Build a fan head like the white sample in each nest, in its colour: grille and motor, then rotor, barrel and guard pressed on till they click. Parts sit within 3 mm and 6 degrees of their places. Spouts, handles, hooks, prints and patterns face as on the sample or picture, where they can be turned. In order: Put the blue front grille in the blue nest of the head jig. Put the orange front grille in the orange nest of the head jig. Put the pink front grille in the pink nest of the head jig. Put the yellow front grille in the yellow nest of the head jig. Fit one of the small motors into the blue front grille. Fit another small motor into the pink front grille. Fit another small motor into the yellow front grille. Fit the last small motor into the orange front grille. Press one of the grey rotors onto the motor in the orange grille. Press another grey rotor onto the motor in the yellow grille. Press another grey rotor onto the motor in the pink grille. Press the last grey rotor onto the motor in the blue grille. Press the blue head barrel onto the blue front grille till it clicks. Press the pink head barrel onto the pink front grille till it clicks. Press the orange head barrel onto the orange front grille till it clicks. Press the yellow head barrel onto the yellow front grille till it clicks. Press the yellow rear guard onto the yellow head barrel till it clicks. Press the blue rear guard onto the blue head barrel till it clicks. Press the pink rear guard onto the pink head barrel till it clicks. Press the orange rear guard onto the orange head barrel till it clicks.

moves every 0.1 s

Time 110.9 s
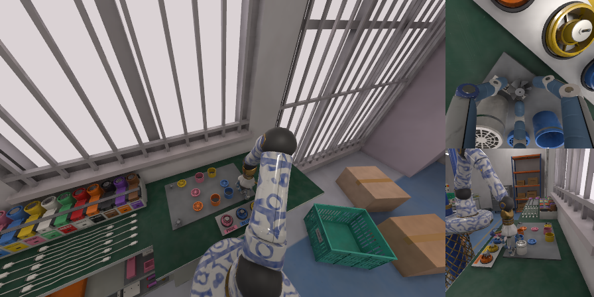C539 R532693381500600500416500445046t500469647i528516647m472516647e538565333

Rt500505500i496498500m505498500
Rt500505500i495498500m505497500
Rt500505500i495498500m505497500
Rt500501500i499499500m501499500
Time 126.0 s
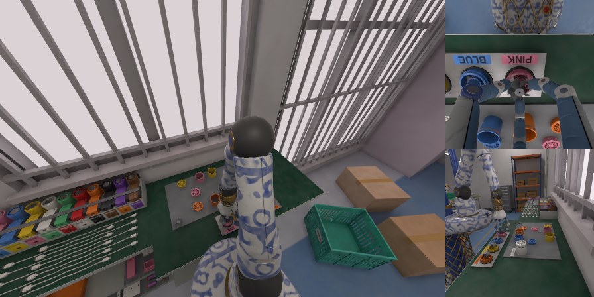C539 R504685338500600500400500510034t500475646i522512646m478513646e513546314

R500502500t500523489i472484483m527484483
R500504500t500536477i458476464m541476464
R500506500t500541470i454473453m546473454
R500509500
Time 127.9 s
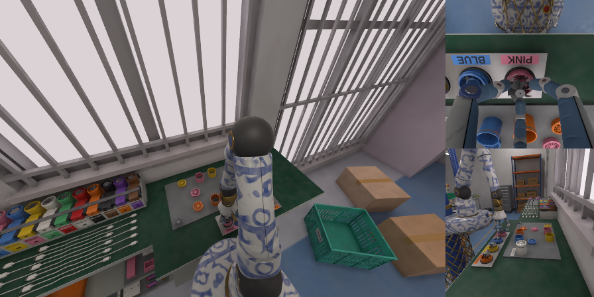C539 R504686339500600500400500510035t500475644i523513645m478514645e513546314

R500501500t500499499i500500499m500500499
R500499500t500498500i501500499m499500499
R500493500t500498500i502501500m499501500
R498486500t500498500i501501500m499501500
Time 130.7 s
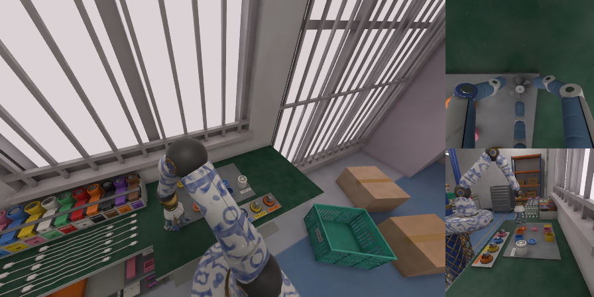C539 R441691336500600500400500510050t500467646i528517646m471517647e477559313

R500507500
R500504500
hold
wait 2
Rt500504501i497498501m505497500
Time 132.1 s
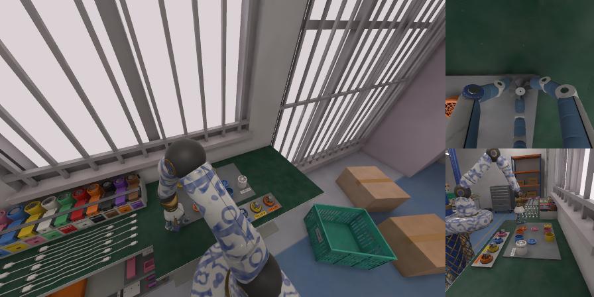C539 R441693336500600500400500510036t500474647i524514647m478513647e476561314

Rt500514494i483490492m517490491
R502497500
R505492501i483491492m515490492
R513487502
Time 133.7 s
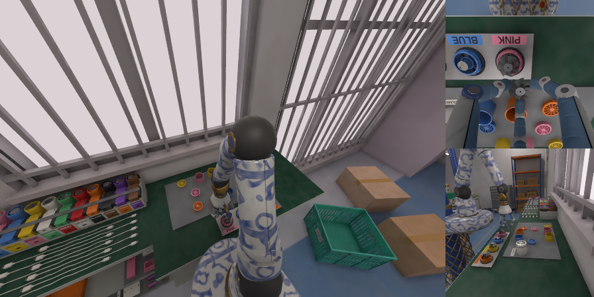C539 R498678344500600500400499510034t500475646i523513646m479513646e515544310

R548491507
R546492507
R542494506
R534497505
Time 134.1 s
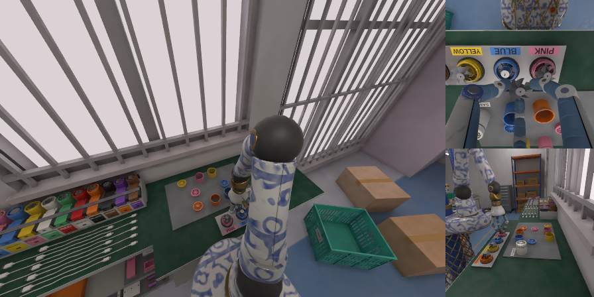C539 R517675347500600500400500510034t500475646i523513646m479513646e525542307

R523501503
R512503502
R504502501
hold
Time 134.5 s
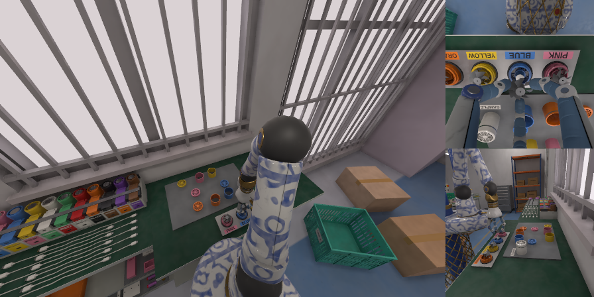C539 R524675348500600500400500510034t500475646i523513646m479513646e528543308

hold
R500507501
R499514502
R499517502
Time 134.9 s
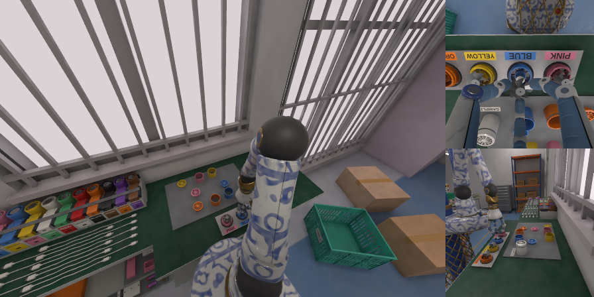C539 R524679349500600500400500510034t500475646i523513646m479513646e528544311

R499516501
R500512500
R500507500
R500505499
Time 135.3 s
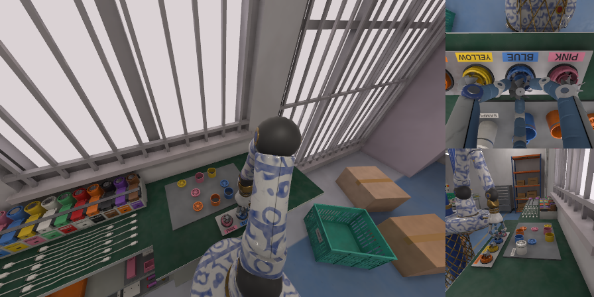C539 R524684349500600500400500510034t500475646i523513646m479513646e528547316

R500505500
R500503500
hold
hold
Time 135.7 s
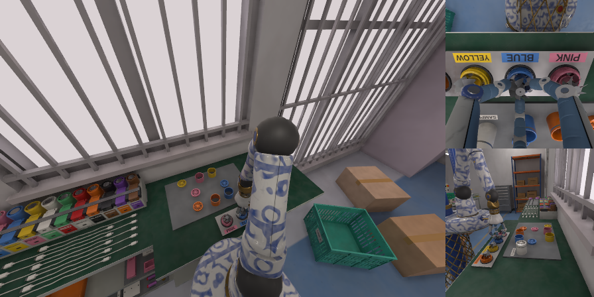C539 R524685349500600500400500510034t500475646i523514646m479513646e528548317

R500502500t500517493i477488489m521486489
R500504500t500530483i463479473m536478473
R500507500t500542470i452473453m547472452
R501509500t500542469i453473452m547472451
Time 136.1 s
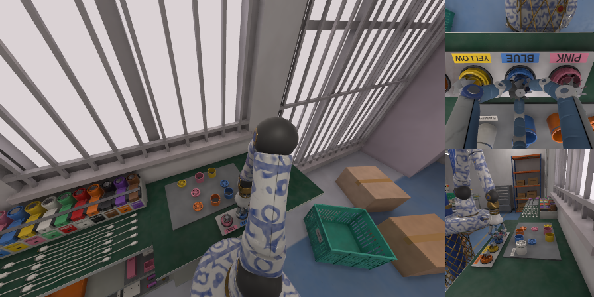C539 R524686349500600500400500510032t500477645i521514645m479512645e527548318

R500511500t500541470i454473454
R500511500i454472455m547473452
R500512500
R500513500
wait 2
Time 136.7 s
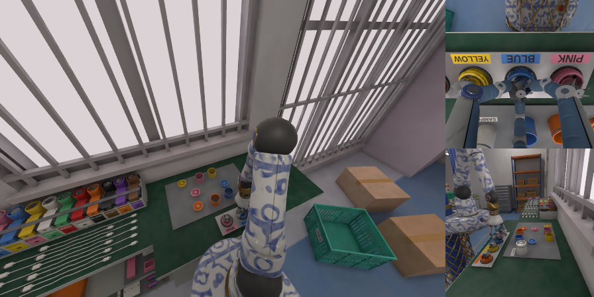C539 R524687349500600501400500510032t500478644i521514644m479512645e528549319

R499506500t500522489i472482483m529483482
R499501500t500500501i499500501m501499501
R500501500t500499500i500500501m500500501
R500501500t500499500i500501500m499500500
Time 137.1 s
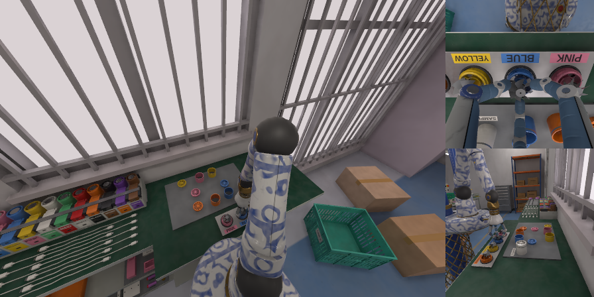C539 R524686349500600500400500510036t500475645i523515646m478513646e528548318

R500501500t500499499i500501499m499500499
R500499500t500499499i501501499m499501499
R500494501t500490500i508504500m491505500
R499488502t500484501i513506501m487508500
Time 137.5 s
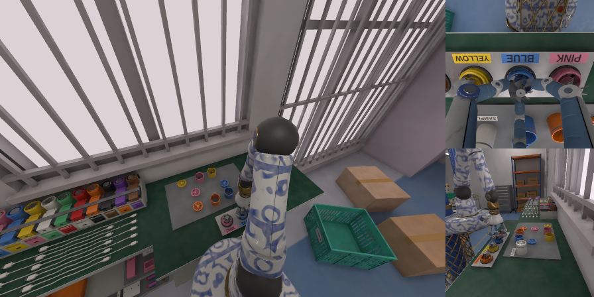C539 R524685349500600500400500510042t500472645i525517645m475515646e528548317

R496480507t500488502i510504501m489506501
R491475515m495503501
R485479526e491497496
R480488534
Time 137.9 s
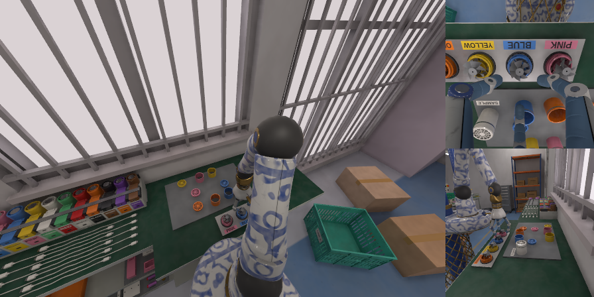C539 R520676355500600500400500510064t500460646i535520646m465520647e526545312

R478497539
R478503539
R480507535
R483510530
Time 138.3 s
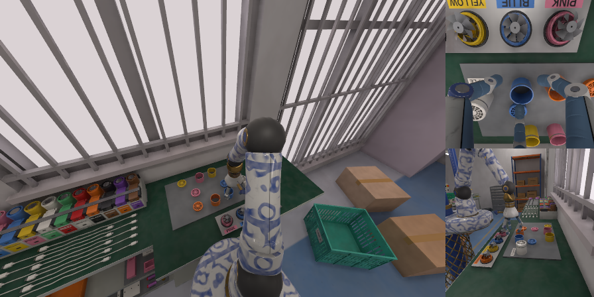C539 R511676371500600499400500510064t500460646i535520646m465520647e522551322

R488511521
R494510511
R498506504
hold
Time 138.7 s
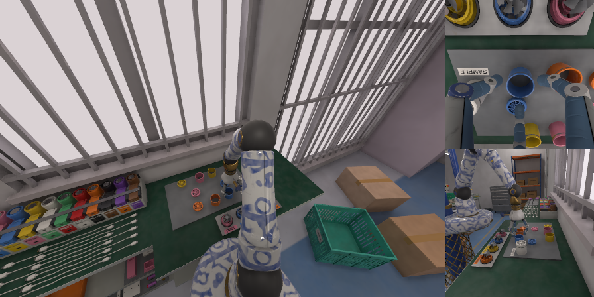C539 R507680377500600500400500510064t500460646i535520646m465520647e520556327

R500500500
hold
R500501500
R499507501
R498514503
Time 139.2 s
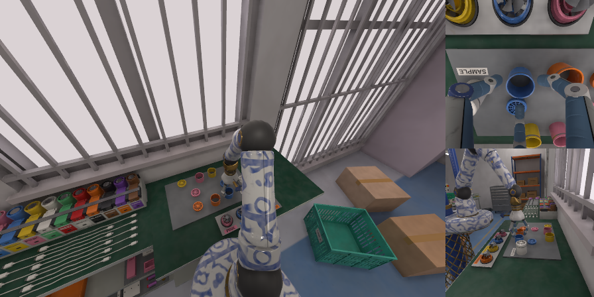C539 R507682378500600500400500510064t500460646i535520646m465520647e520556328

R498517502
R499515501
R500511500
R500508500
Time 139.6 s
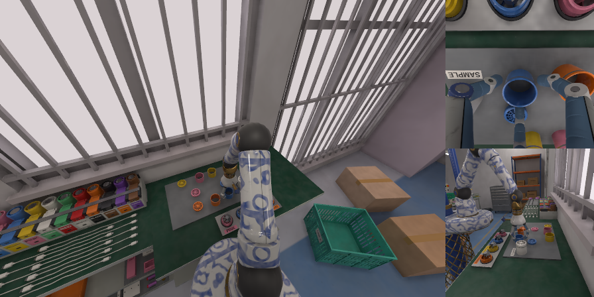C539 R507688378500600500400500510064t500460646i535520646m465520647e519560332

hold
hold
hold
Rt500505500i497498501m505497500
hold
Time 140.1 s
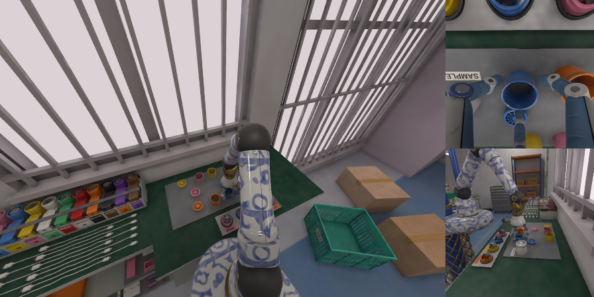C539 R507689378500600500400500510063t500461647i535520646m466520647e519561332

Rt500505500i496497500m505497500
Rt500505500i496497500m505497500
Rt500505500i495497500m505497500
Rt500499500m501500500
Rt500503499i496497499m505497498
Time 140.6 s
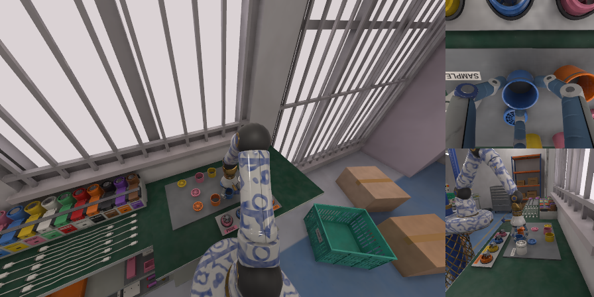C539 R507689378500600500400500510052t500466647i530517647m471517647e519561332

Rt500510497i489493496m513492495
Rt500517495i482490493m520488492
Rt500517495i480490492m520488492
R500497499i481490492
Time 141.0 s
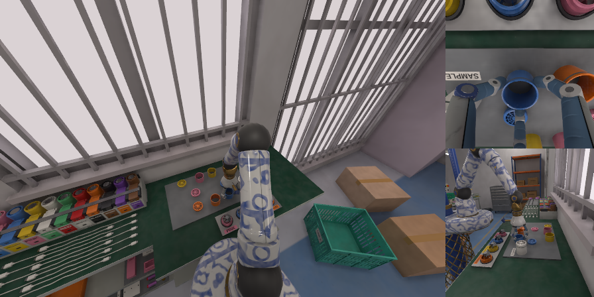C539 R507689378500600500400500510049t500467647i529517647m472516646e519561332

R501492498i481489492
R504485493
R508479486
R513478477
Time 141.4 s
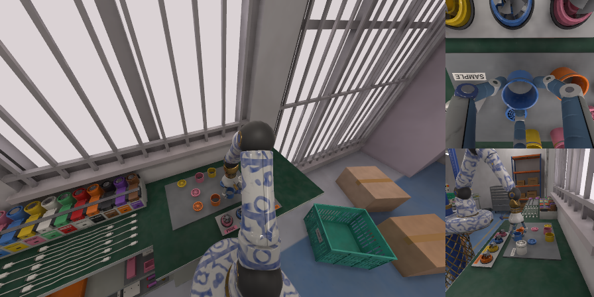C539 R508683375500600500400500510049t500467647i529517646m472516646e520556327

R518479469
R521482464
R522485462
R521488463
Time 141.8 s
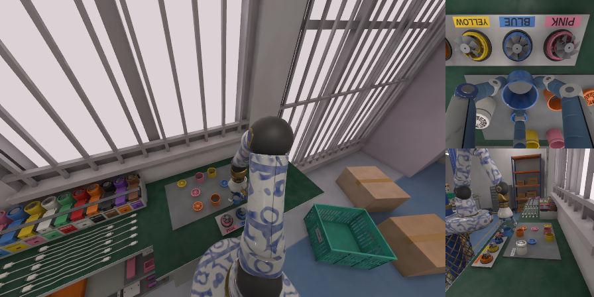C539 R517675360500600501400500510049t500467647i529517646m472516646e525546314

R520492466
R515497474
R509503483
R505505491
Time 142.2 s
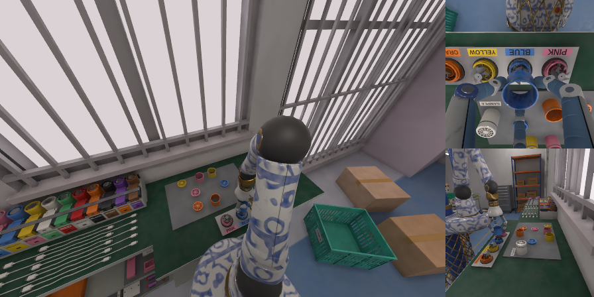C539 R523674349500600501400500510049t500467647i529517646m472516646e527542307

hold
hold
hold
R500507501
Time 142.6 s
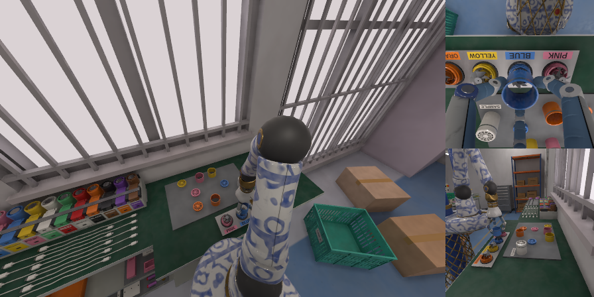C539 R524675348500600500400500510049t500467647i529517646m472516646e527542307

R499514501
R499516501
R500514501
R500511500
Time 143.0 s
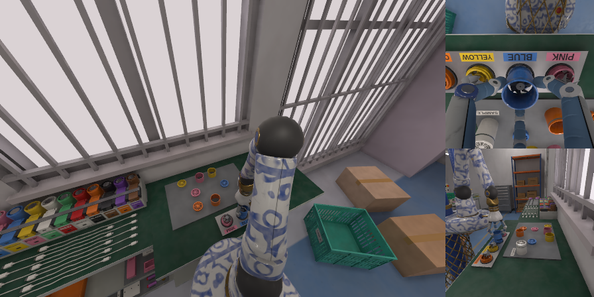C539 R524682348500600500400500510049t500467647i529517646m472516646e527546313

R500508500t500516494m519487492
R500506500
R500504500
R500502500
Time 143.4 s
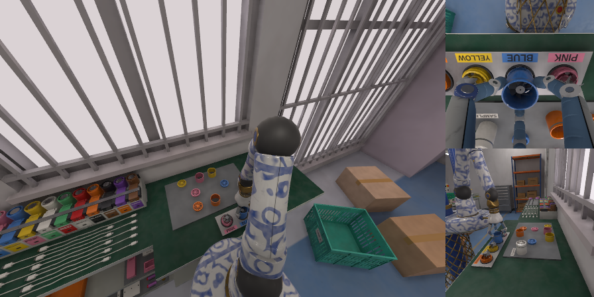C539 R524684348500600500400500510049t500467646i529517646m472516646e527547315

hold
hold
R500503500t500527488i469481482m532480481
R500505500t500541476i455473464m546472462
R500508500t500544472i452471457m550471455
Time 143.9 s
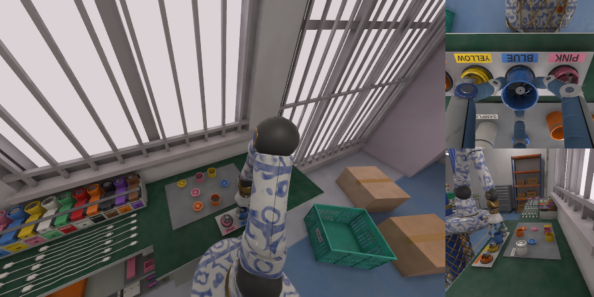C539 R524685349500600500400500510047t500468646i528517645m473515645e527548316

R500510500i452471457
R500511500i451471457
R500512499
R500513499
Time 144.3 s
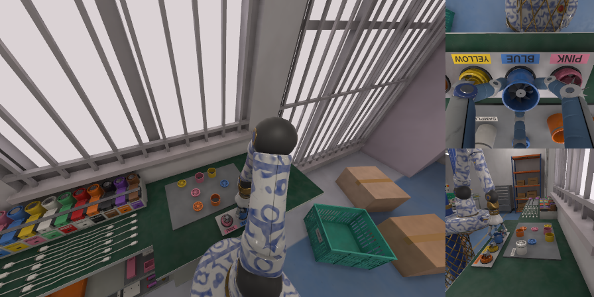C539 R524686349500600500400500510047t500470645i527518645m472516645e527549318

R500511499
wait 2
R500506499t500524490i471482485m531482484
R500501499t500500501i499500501m501500501
R500500499t500499500i500500501m500500501
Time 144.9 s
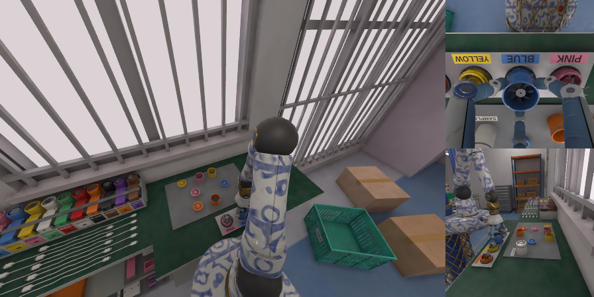C539 R524686348500600500400500510049t500469645i528519645m472516646e527548317

R500500500t500499500i501500500m499500500
R500500500t500499499i501500499m500500499
R500499500t500498499i501500499m499500499
R500493500t500495500i504501500m496503500
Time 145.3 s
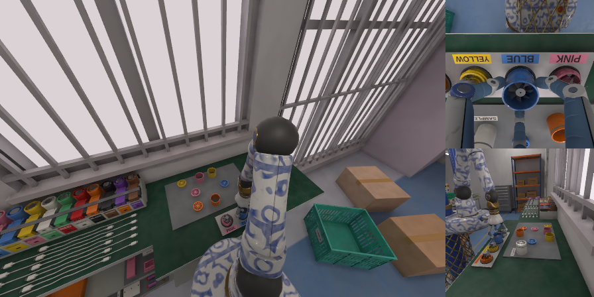C539 R524685348500600500400500510054t500465645i530520645m469518646e527548317

R499486500t500493501i505501501m495503500
R497476502t500495502m496502501
R493469507
R482472517
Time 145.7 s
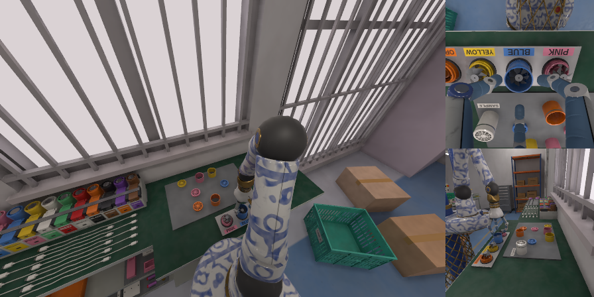C539 R522674351500600500400500510064t500459646i535521646m465520646e526543309

R471481526
R465491532
R464498534
R464502534
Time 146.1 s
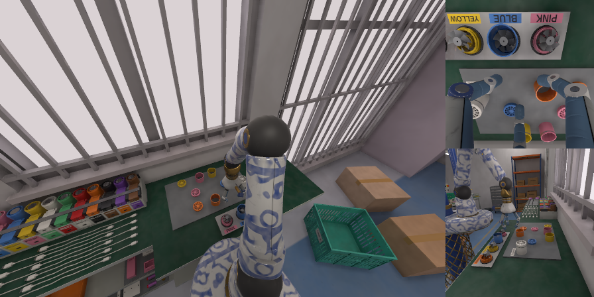C539 R507671364501600500400501510064t500459647i535521646m465520647e521545313

R463505534
R463506534
R463506534
R464506534
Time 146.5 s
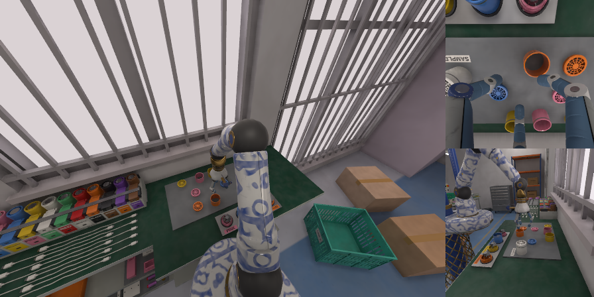C539 R491673379501600499400501510064t500459647i535521646m465520647e514553324

R464506533
R464507534
R464507534
R464506534
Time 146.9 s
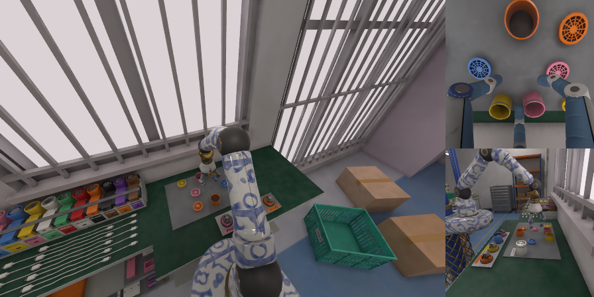C539 R475676393501600499400501510064t500459647i535521646m465520647e506564334

R464506533
R467506531
R472506527
R481507519
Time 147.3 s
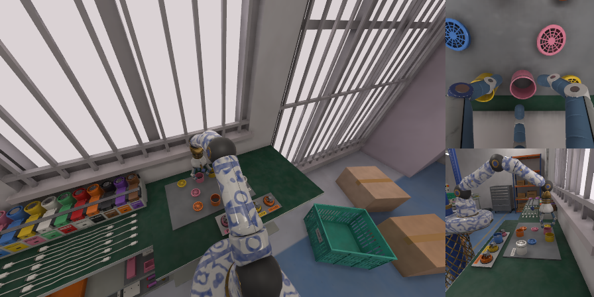C539 R461678405501600499400501510064t500459647i535521646m465520647e497579342

R489508511
R495505505
hold
hold
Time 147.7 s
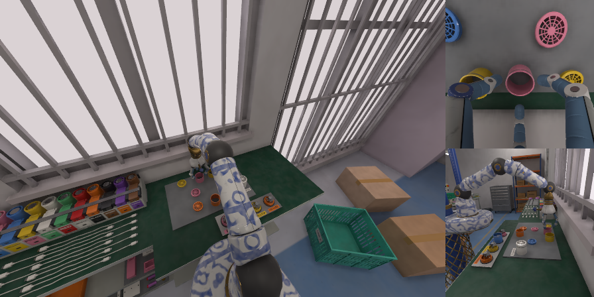C539 R459680407500600500400500510064t500459647i535521646m465520647e495584343

R501500500
R500502500
R500508499
R500514499
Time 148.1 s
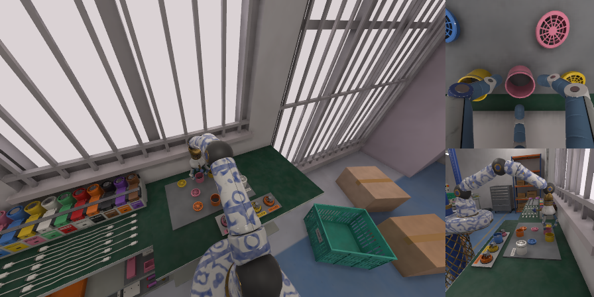C539 R459683407500600500400500510064t500459647i535521646m465520647e495584344

R500516499
R500515499
R500511500
R500508500
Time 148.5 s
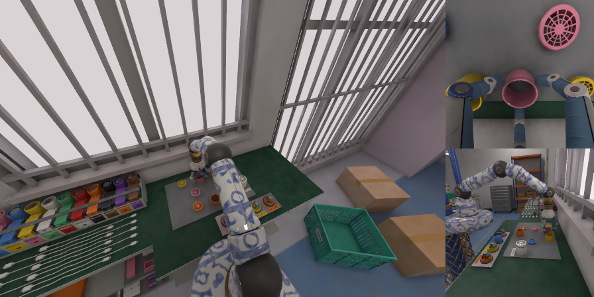C539 R459688407500600500400500510064t500459647i535521646m465520647e494587345

hold
hold
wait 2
Rt500503500i498498500m503499500
Rt500505500i496497500m504498500
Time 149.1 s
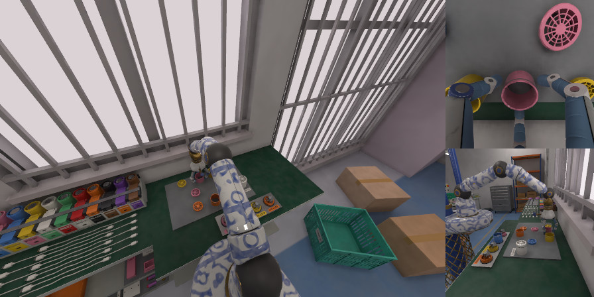C539 R459689407500600500400500510062t500461647i534520646m466520647e494588345

Rt500505500m504498500
Rt500505500i496498500m504498500
Rt500505500i496498500m504498500
Rt500505500i496498500m504498500
Rt500501500i499499500m501499500
